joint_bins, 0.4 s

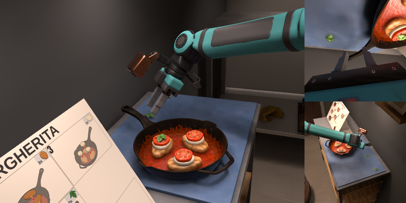R joints 4 18 87 39 62 -78, 904 65 90, 31 53 -79, -86 51 1, 42. Camera 294 636 518, 66 -61 -44, -71 -70 -8

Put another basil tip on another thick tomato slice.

131 137 126 121 100 158 97
